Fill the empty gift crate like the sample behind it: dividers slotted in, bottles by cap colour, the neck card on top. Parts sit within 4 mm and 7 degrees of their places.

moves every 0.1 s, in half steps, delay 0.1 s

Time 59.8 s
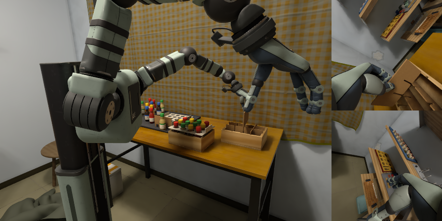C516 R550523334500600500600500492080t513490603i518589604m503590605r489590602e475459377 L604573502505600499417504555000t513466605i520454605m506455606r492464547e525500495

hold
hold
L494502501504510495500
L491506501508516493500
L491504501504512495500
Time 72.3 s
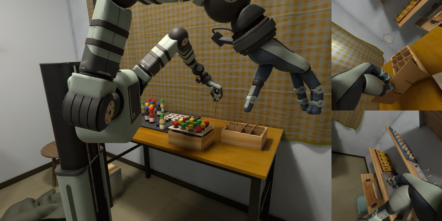C516 R550523334500600500600500492080t513490603i518589604m503590605r489590602e475459377 L573562521503600500404503526000t513466604i520455605m506454605r492464547e515480486

L583494457501536497500
L582496458501534497500
L569510463501530497500
L551528473501522497500
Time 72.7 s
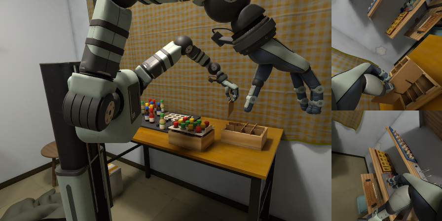C516 R550523334500600500600500492080t513490603i518589604m503590605r489590602e475459377 L590563512504600500414503551000t513466604i520455605m506454605r492464547e521490492

L529538483501512497500
L511540491
L501534497
L497526499
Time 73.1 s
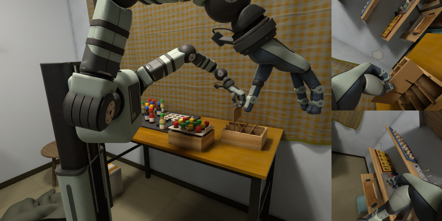C516 R550523334500600500600500492080t513490603i518589604m503590605r489590602e475459377 L595571510504600500417504555000t513466604i520455605m506454605r492464547e524497494

L497512499
hold
hold
hold
Lt500492498i500504499
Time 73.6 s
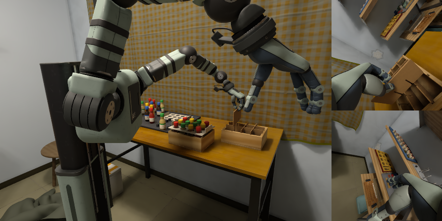C516 R550523334500600500600500492080t513490603i518589604m503590605r489590602e475459377 L595573510505600500417504555000t513466604i520455605m506454605r492464547e524498494

hold
hold
hold
L494502497
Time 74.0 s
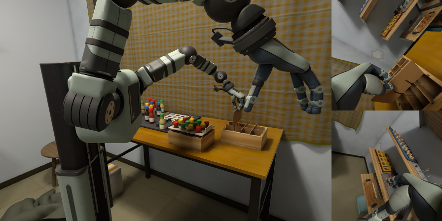C516 R550523334500600500600500492080t513490603i518589604m503590605r489590602e475459377 L595573510505600500417504555000t512466605i521455606m506454605r492464547e524498494

L492506498499502498500
L493510500
L495514499
L496518498
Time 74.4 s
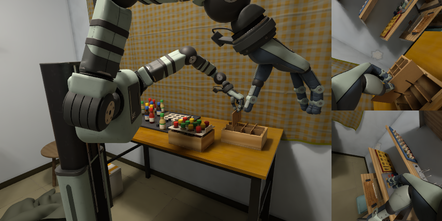C516 R550523334500600500600500492080t513490603i518589604m503590605r489590602e475459377 L594576510505600499417505556000t512466605i521455606m506454605r492464547e525499495

L496520498502500499500
L496518498
L496512498
L496506498
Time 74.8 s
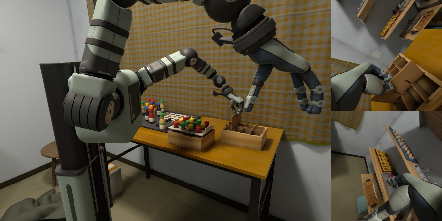C516 R550523334500600500600500492080t513490603i518589604m503590605r489590602e475459377 L594580509506600500417505556000t512466605i521455606m506454605r492464547e526501494

L495504496
L498504497497500502500
L500506500496500505500
L500510504496500505500t501492497
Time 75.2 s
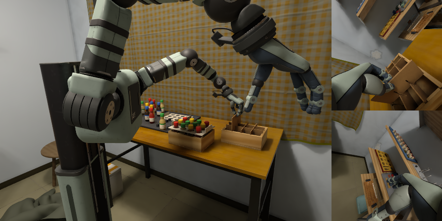C516 R550523334500600500600500492080t513490603i518589604m503590605r489590602e475459377 L594582509504600498417504556000t512466605i521455606m506454605r492464547e526503495

L500510504495500503500
L499510503
L499512503
hold
